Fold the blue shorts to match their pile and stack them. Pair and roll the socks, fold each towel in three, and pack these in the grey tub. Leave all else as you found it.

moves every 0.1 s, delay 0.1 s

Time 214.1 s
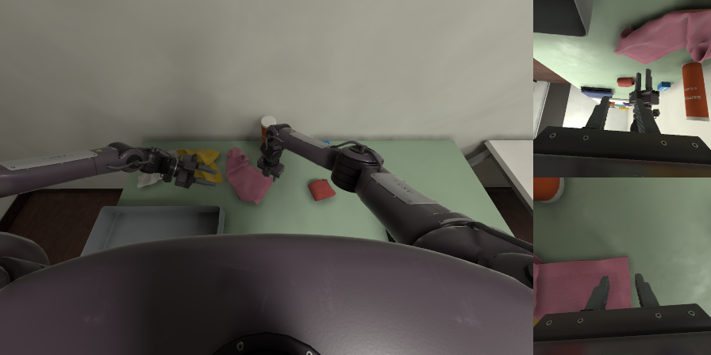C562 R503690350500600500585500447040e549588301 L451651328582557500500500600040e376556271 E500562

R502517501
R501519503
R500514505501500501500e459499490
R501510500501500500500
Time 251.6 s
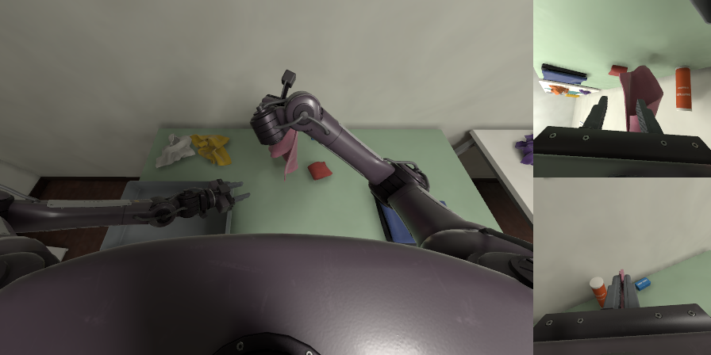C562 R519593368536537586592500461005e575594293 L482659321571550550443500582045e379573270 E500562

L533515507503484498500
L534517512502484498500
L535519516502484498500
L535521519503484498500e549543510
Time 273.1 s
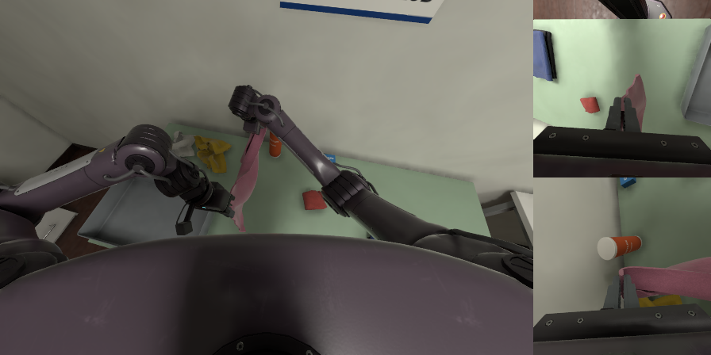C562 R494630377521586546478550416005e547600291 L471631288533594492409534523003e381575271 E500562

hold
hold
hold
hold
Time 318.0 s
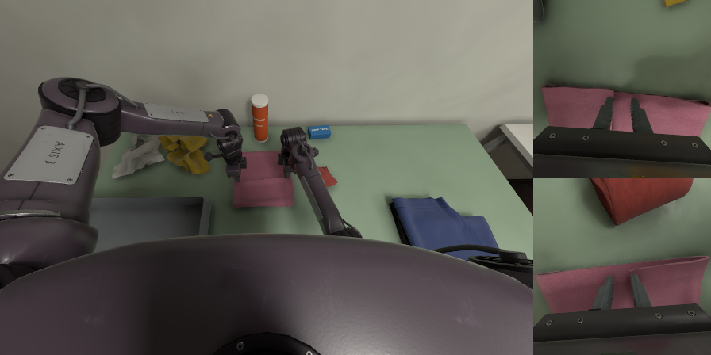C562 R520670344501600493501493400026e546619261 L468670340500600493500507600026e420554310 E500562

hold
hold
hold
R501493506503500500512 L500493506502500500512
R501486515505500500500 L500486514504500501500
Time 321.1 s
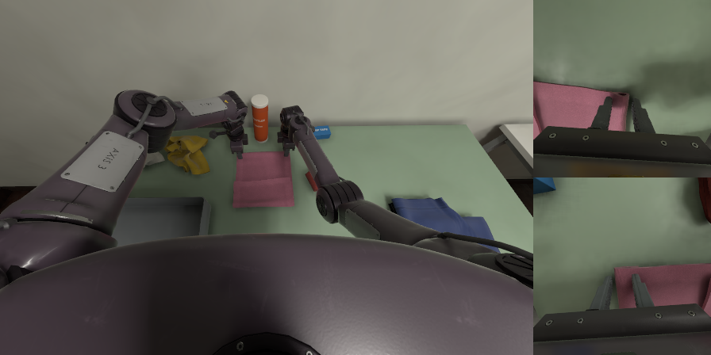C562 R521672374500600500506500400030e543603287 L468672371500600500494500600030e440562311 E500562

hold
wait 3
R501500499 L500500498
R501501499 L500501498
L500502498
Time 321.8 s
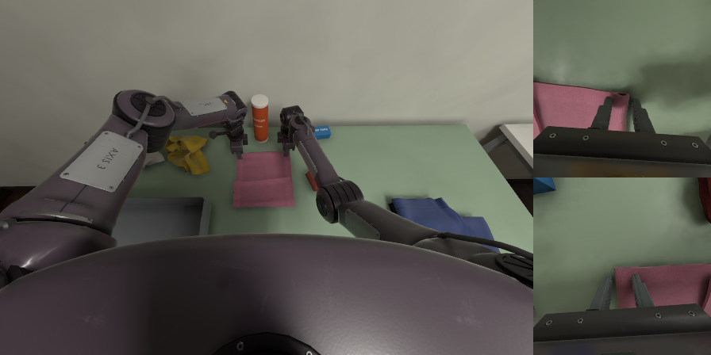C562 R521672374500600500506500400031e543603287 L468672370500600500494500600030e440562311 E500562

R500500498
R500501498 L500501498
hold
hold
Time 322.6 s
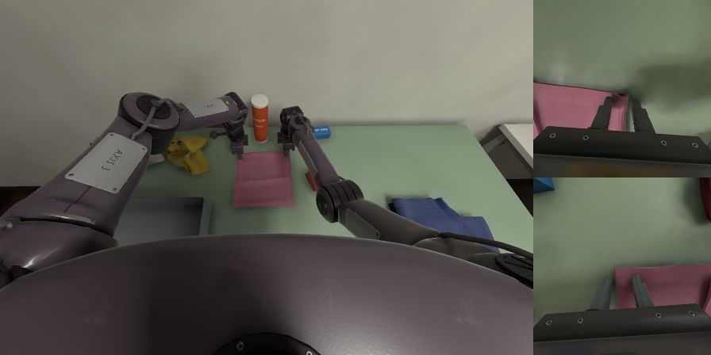C562 R521672374500600500506500400027e543603287 L468673371499600500494500600029e442563311 E500562

R500500499
hold
hold
R501501499
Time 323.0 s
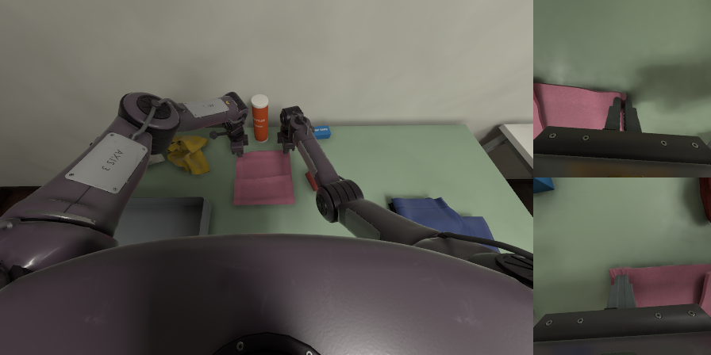C562 R521672375500600500506500400000e543603287 L468672371500600500494500600005e442563312 E500562

hold
hold
L500502498
R500502499
hold
R501501499
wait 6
R500500498
R500498498501501499500
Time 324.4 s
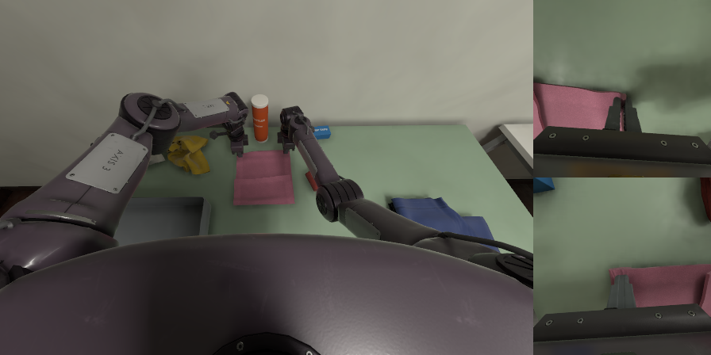C562 R521672375500600500506500400000e543602288 L468673371500600500494500600005e442563312 E500562

R500497498
R500497498500501500500
R500498498
hold
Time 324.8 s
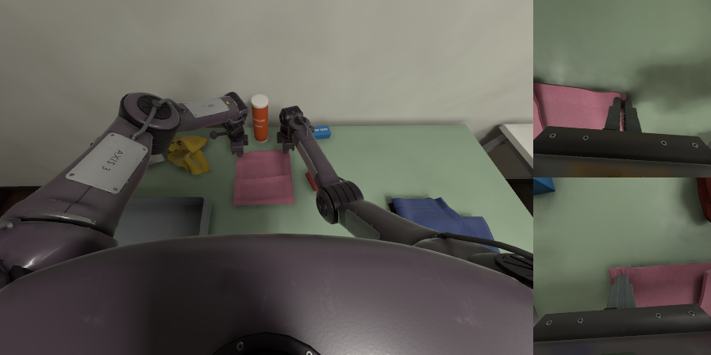C562 R521671374500600500504500400000e543603287 L468672371499600500494500600005e442563311 E500562

hold
hold
R500498499498500500540
R500496499495500500540
R500494498492500500540
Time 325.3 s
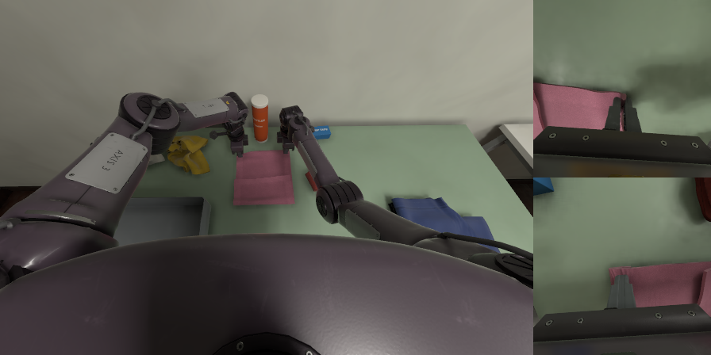C562 R521671374500600498504498400000e542601289 L468672371499600500494500600005e442563312 E500562

R500493498491500500540
R499494498492500500540
R500496497494500500537
R500497497
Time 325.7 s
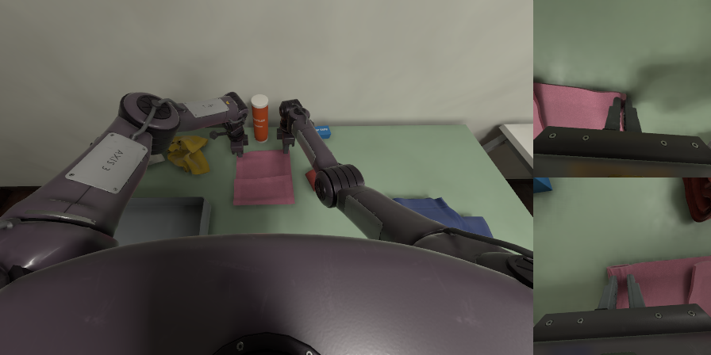C562 R520669374500599486504486401029e540592296 L468673371499600500494500600005e442563311 E500562

hold
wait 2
R501499498
hold
R501502499502500500500
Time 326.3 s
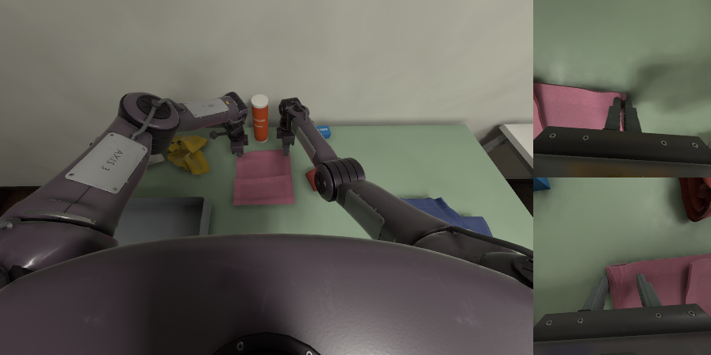C562 R520669374500599484504484401045e540592296 L468672371499600500494500600005e442563311 E500562

R501505500504499501500
R501507500505499501500
R501506501505499500500
hold
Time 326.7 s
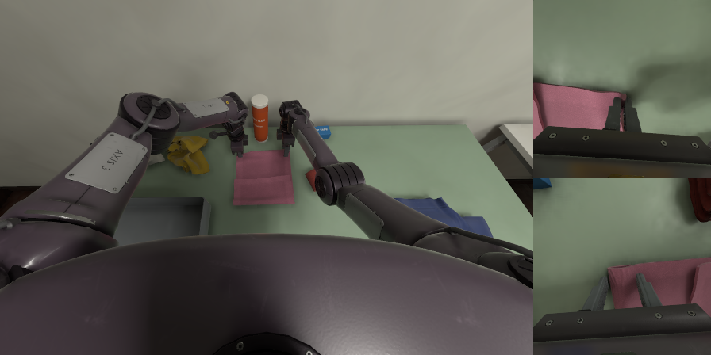C562 R520671375500599490505490401045e541595294 L468672371499600500494500600005e442563311 E500562

R501500499
hold
hold
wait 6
R501500497
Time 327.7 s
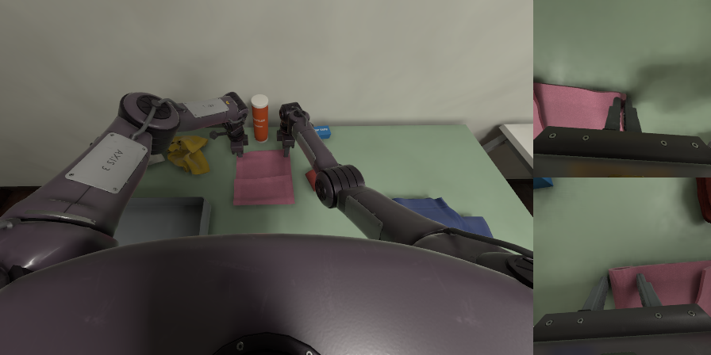C562 R520672375500600491506491401045e541596294 L468672371499600500494500600005e442563311 E500562

hold
R501501498
hold
R500500498
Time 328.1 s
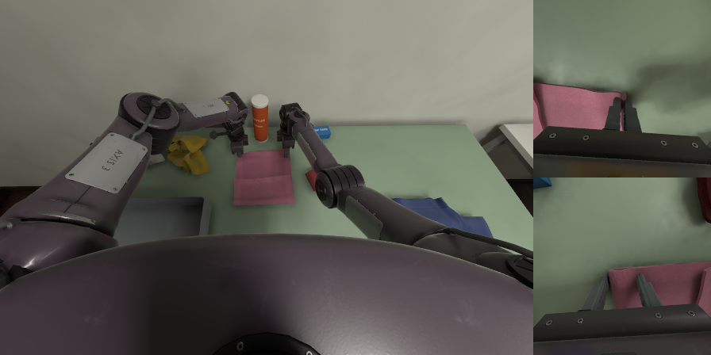C562 R521673375500600491506491401045e541595294 L468673371500600500494500600005e442563311 E500562

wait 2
R500500498500500500460
R500500498500500500460
R501499498500500500460
hold
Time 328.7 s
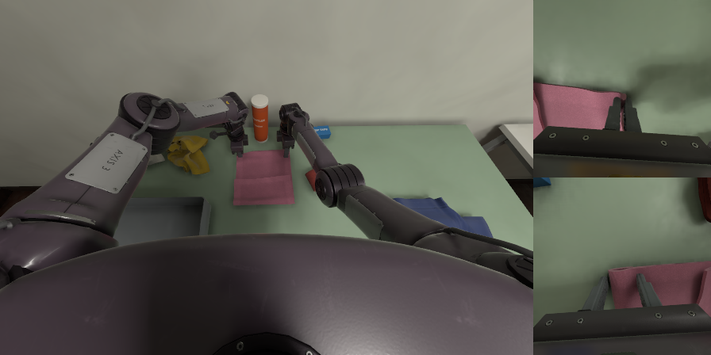C562 R520673375500600491506491401045e541595294 L468673371499600500494500600005e442563311 E500562

hold
R500500498501500500490
R501501498501500500490
R502502498500500500495
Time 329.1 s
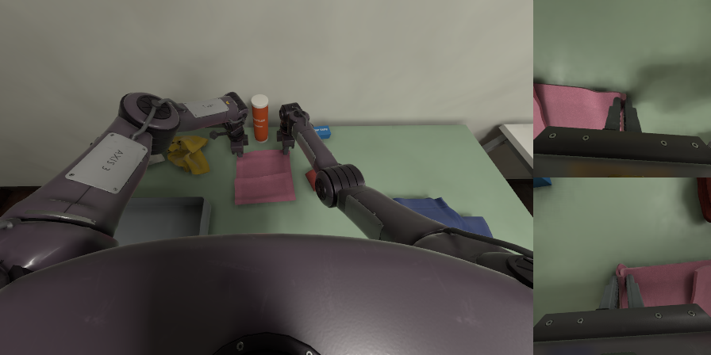C562 R520673375500600492506492401006e541596294 L468673371500600500494500600005e442563312 E500562

hold
R501501497500500500490
R501501497500500500493
R501502498500500500495
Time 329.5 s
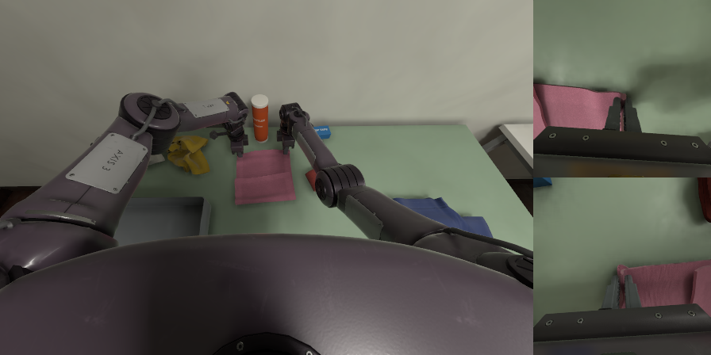C562 R520673375500600491506491401006e541595294 L468672371500600500494500600005e442563312 E500562

hold
hold
hold
hold
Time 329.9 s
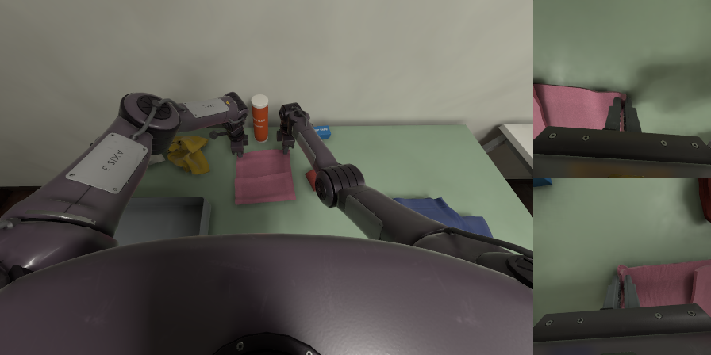C562 R520673375500600491506491401005e541595294 L468673371500600500494500600005e442563312 E500562

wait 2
R501495494504501500500 L499495495502501500500
R501487491508502499500 L499488491504502500500
R501480485511503499500 L499480486505503500500
R500474482512503500500 L499474482507503500500
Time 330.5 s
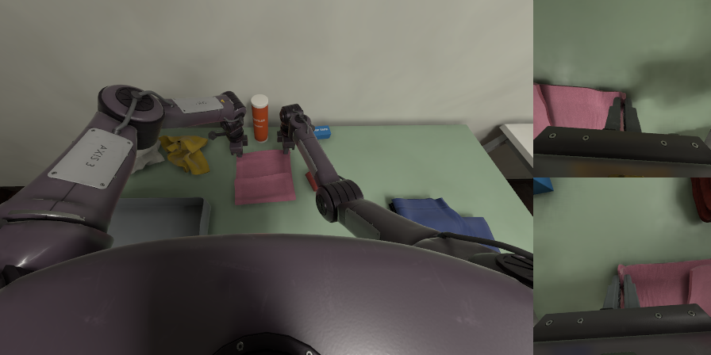C562 R520668372500600502504502400005e543606282 L468668367500600505496495600004e432557311 E500562

R501473478512501500500 L500473479508501500500
R501474476510500500500 L500474477508500500500
R501478474509500500500 L501477474508501500500
R501481473509500500500e507507484 L501481473509500500500e476484491
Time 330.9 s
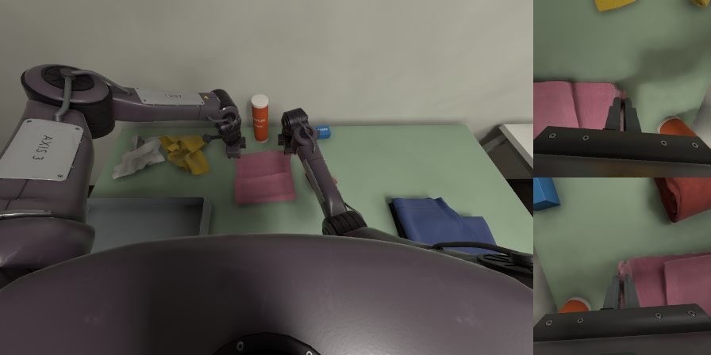C562 R521657362500598518503518402005e549616267 L468657358500599517498483599004e417548309 E500562

R501487471510500500500e520513467 L500488471511500500500
R503491464514500500500 L500494470512500500500
R501496461516500500500 L500497467514500501500
R501498467515500500500 L501499468515500501500
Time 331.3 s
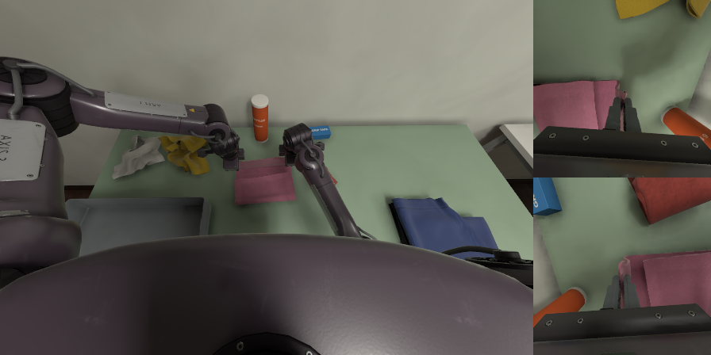C562 R521653349500594535502535406005e562621251 L468653345500594535498465594004e408545305 E500562

R501504471515500500500 L501505471515500500500
R500511474515500500500 L501511473515500500500e494521496
R500517475514500501500 L500516475514500500500e493528495
R500520475513499501500 L500519476513500500500e496530494
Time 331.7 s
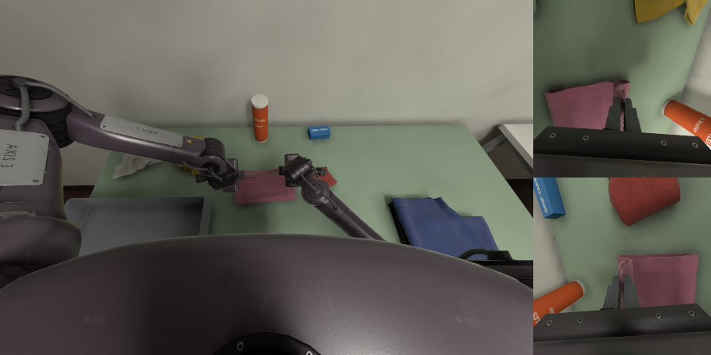C562 R520657338500584555502555416005e587614247 L468658333500584554498446584004e405553303 E500562

R500522476511499500500 L500521477512500500500e504524498
R501523477509500500500e515486516 L500522478510500500500e516515506
R501520481506500500500e503496507 L500518483507500500500e521507510
R501514487504500500500e499500503 L499513489505500501500e519504509
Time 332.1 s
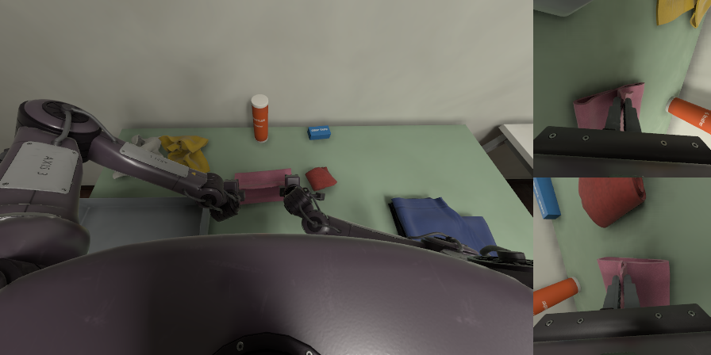C562 R521667329499575566503566425005e597607254 L468667324500575566497434575004e410561305 E500562

R501507494 L499507494
hold
hold
hold
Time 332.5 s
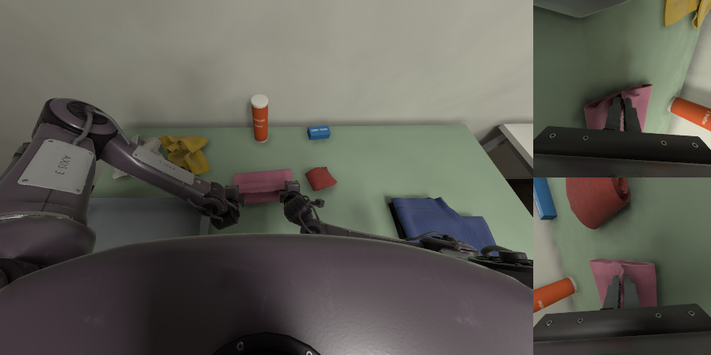C562 R521669327499574567503567426005e597607254 L468669323500574567498433574005e412561306 E500562

R500500498499501500529 L500500499499500500529
R500499498498501500500 L500499499498500500500
R499499498497500500500 L500499498496500500500
R499499498496500499500 L499499497495500500500
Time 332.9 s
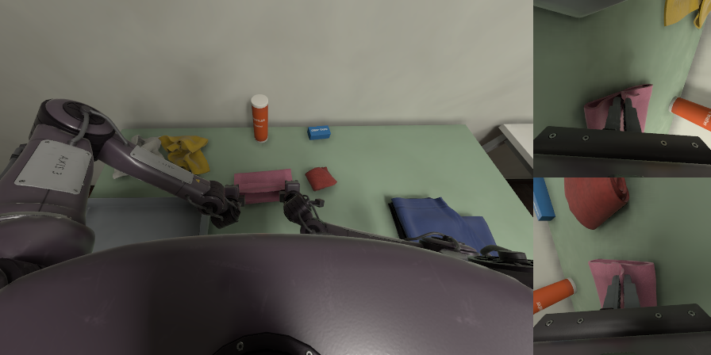C562 R521669327500576565502565424005e597608254 L468669323500576565498435576008e410562305 E500562

R500499497495500499500 L500499497495499500500
R500498497496500500500 L500499498496499500500
R500500496496500500500 L500500498497500500500
L501500498497500500500
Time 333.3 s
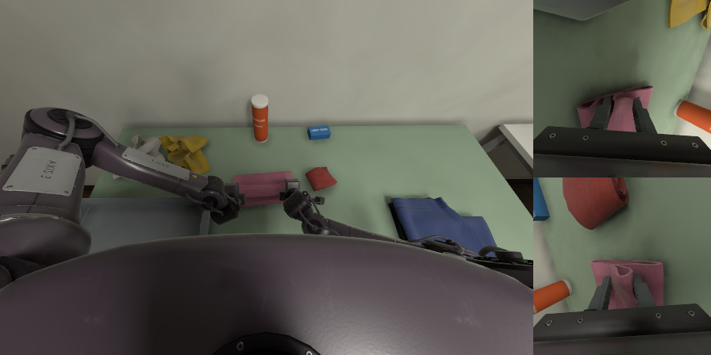C562 R521668327500580560502560420034e597608252 L468668322499580560497440580033e406563303 E500562

L500500499
hold
hold
hold
Re503496506
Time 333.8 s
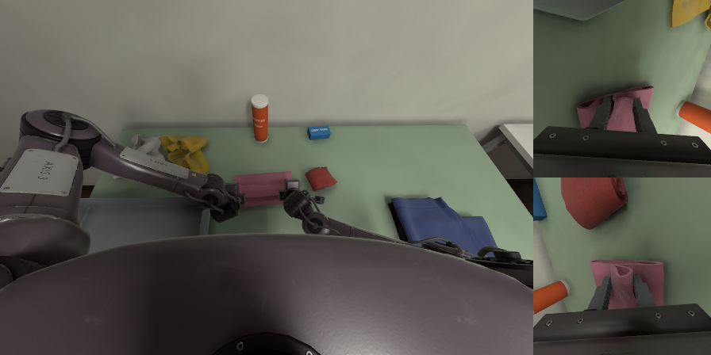C562 R521668326500581559502559419034e596608251 L468668322499581558497442581033e405564302 E500562

Re509489518
Re512483526
Re511482526
Re508482525
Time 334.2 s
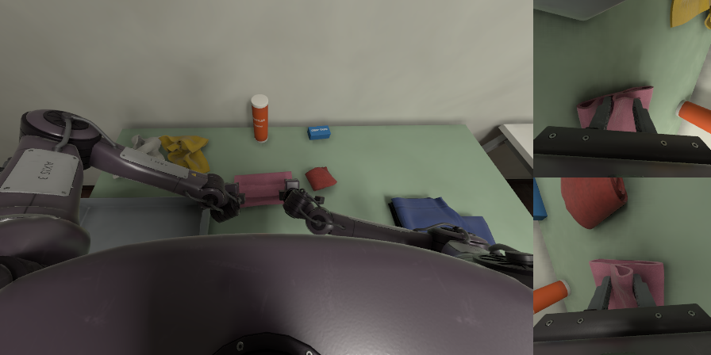C562 R521668326500580559502559420034e601602261 L468668322499581558497442581033e405564302 E500562

Re506483524
Re503483523
Re501483523
Re499483523
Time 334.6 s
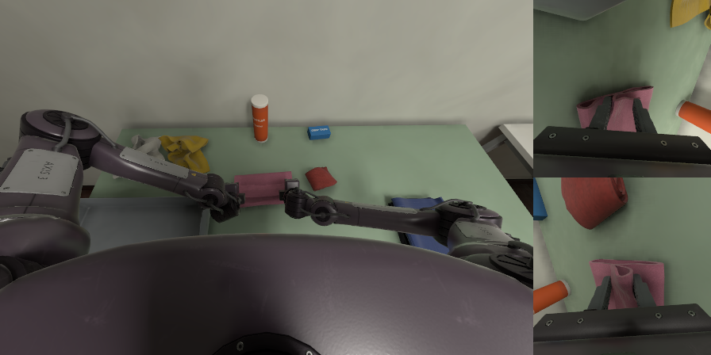C562 R521668326500580559502559420034e603593273 L468668322499581558497442581033e405564302 E500562

Re497484523 L500500499
R499500499e494484524
R499500499499500500500e491483525
Re489482525
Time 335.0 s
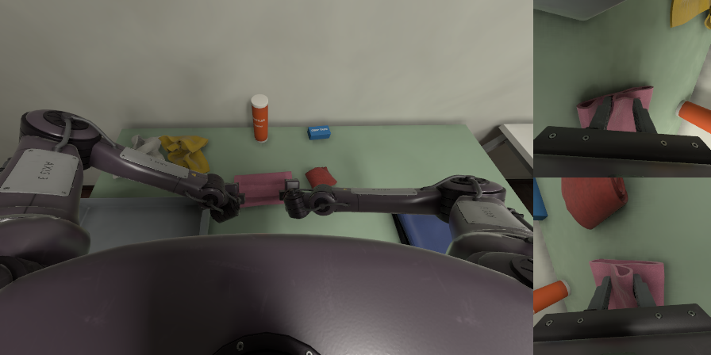C562 R521668326500581559502559419034e601585284 L468668322499581558497442581033e405564302 E500562

Re486481526
Re483479527
Re480477528
Re476475528
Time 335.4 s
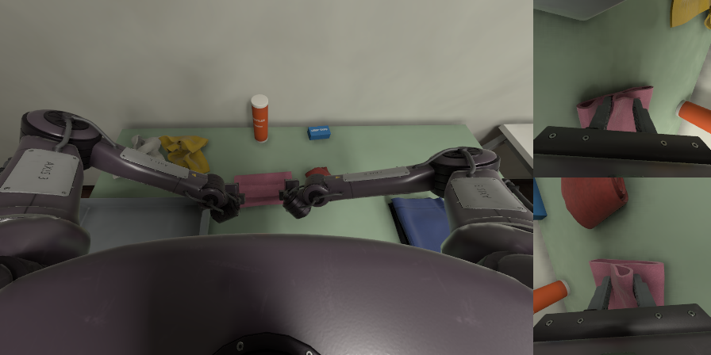C562 R521668326500581559503559419034e593575296 L468668322499581558497442581033e405564302 E500562

R499500499500500500522e472474527 L500500499500500499523
R500495499497500500500e481478518 L500494500498500499500
R500486500494499500500e499487504 L501486502495500499500
R500484501490499500500e507492498 L502484503492499499500
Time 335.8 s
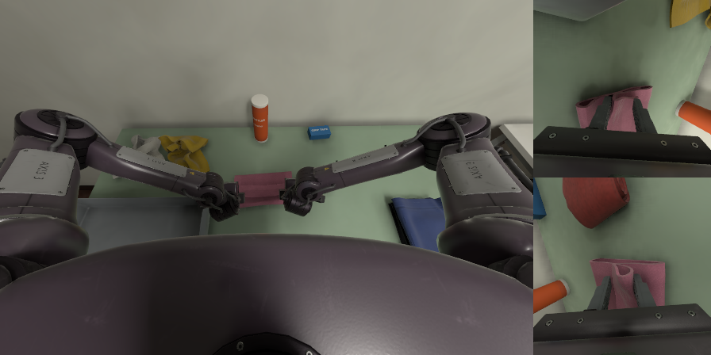C562 R521665326499583556503555417034e587566303 L468665322500583555496445583034e403562300 E500562

R500489502487499499500 L502488504488499500500
R500494502485499499500 L501494505485500500500
R500498502484500500500 L501497507485500500500
R499499502483500500500 L501499507484500500500
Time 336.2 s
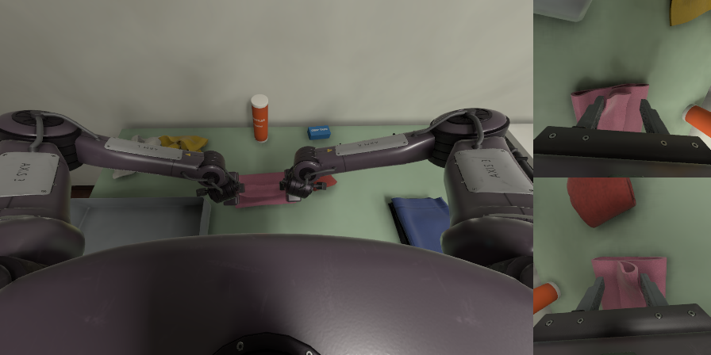C562 R521663327500593536505536407056e588563303 L468662325500593537496463593056e401561300 E500562

R499500502483500500500 L502500505483500500500
R499500502483500500500 L501500505483500500500
R500500501483500500500e487494507 L501500505483500500500
R499500501483500499500 L501500505483500499500
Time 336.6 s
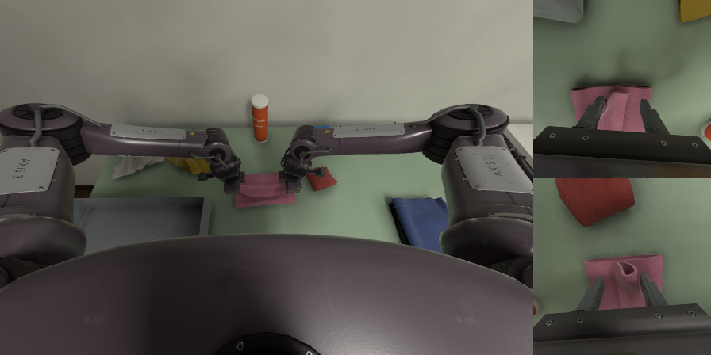C562 R520663328500599510505510401056e585561305 L469663328500599512496488599056e405560302 E500562

R499501501483500499500 L501501504483500500500
R500502500483500500500 L501502503483500500500
R500502500483500500500e477499508 L501502502483500500500
R500503498483500500500e472496510 L500502500483500500500e527499511
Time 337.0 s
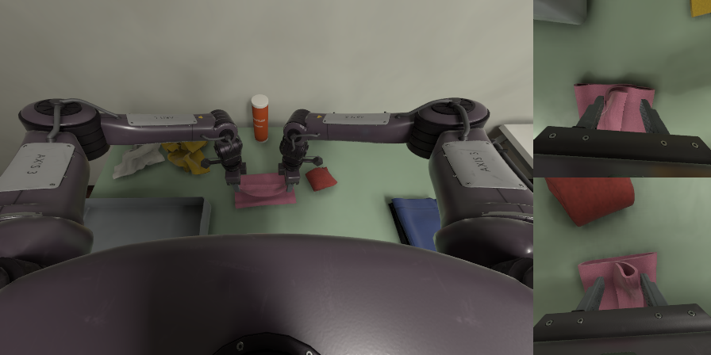C562 R520664329500599484505484401056e577561308 L469664329500599485496515599056e413561306 E500562

R500504497484500500500 L500504498483500500500e532497512
R501506495486500500500 L500506497486500500500e530501509
R500507494490500500500e476504504 L500507496490500500500
R500504496494500500500 L500504496494500500500
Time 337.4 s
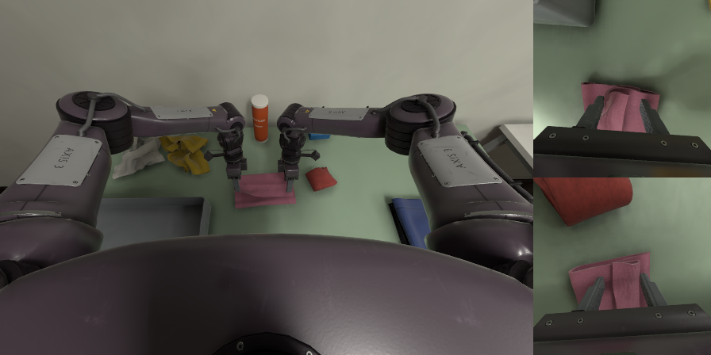C562 R520667327500593464505464407056e566562310 L469666329501593465496535593056e424561309 E500562

L500501497
hold
hold
hold
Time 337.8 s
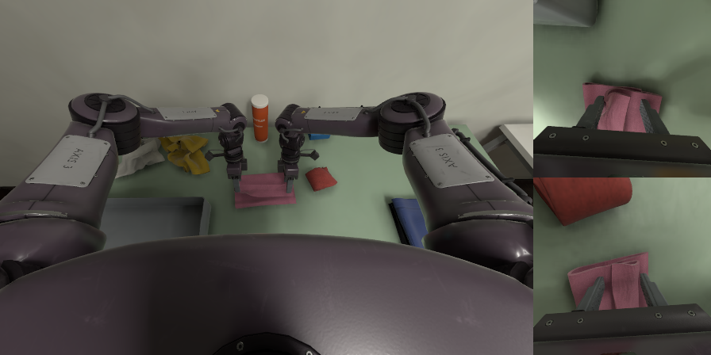C562 R520667327500592462505462408056e565562310 L469667328501593463496537593056e425562310 E500562

hold
R500500498
R500500499 L500500499
R500500499
L500499499
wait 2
R501499494 L501499493
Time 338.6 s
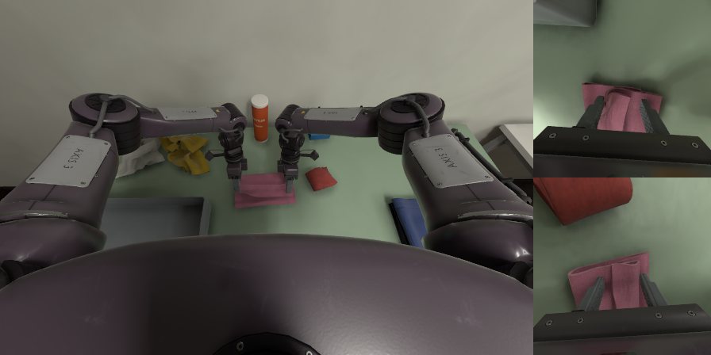C562 R520667327500592462505462408056e565562310 L469667328500593463496537593056e425562310 E500562

R501499488 L501499486
R501499482 L500499479
R502499478 L501499474
R502499477501501500500 L501499473
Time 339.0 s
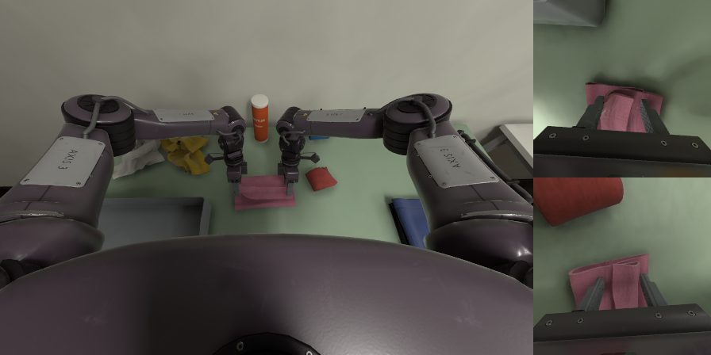C562 R520667322500593462505462408056e570562309 L469667322500593463496537593056e420562308 E500562

R501499477 L501500473500501500500
R501500477 L501500473
R502501477501500499500 L501500473501500500500
R502501477502500499500 L501500473502500500500
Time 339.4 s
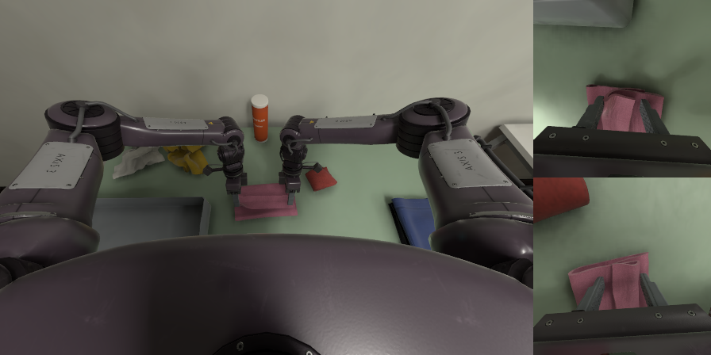C562 R521667312500593463504463407056e576563307 L470667311500593463496537593056e414563306 E500562

R501500477503500500500e511499497 L501501472503500500500e490500495
R501500477505500501500 L501501473505500500500
R501501478506500500500 L501501475506500500500
R501501479506500500500 L501500477506500500500
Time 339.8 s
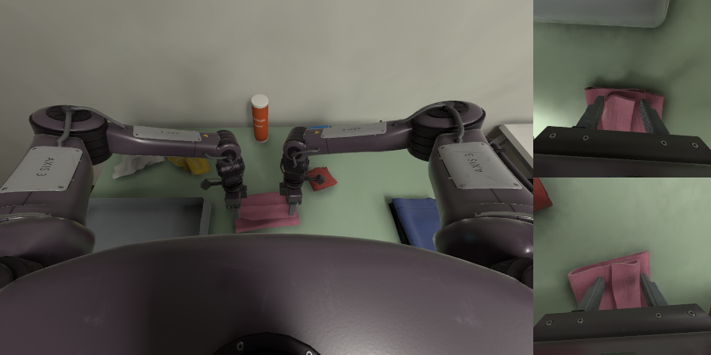C562 R521667303500595469504469405056e582563306 L470667299500595469496531595056e409564303 E500562

R501499482507500500500 L501498480507500500500
R500493483509500500500 L500493482509500500500
R500486485510500500500 L500487484510500500500
R500480486512500500500 L500480486512500500500
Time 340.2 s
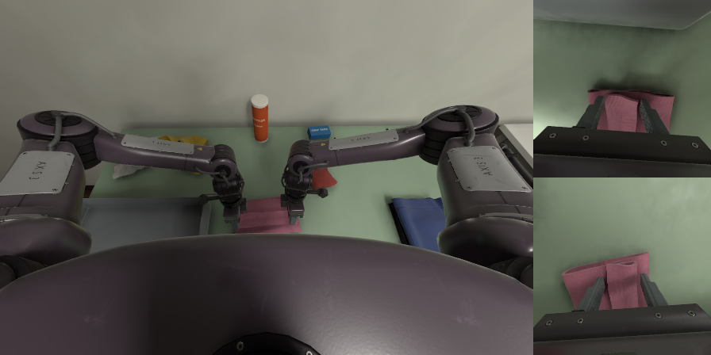C562 R521666295500598481504481402056e586563304 L470665291500598481496519598056e405563301 E500562

R500477488513500500500 L500477488513500500500
R500479491511500500500 L500479491511500500500
R500485494507500500500 L500485494507500500500
R501492497504500500500 L500492498504500500500
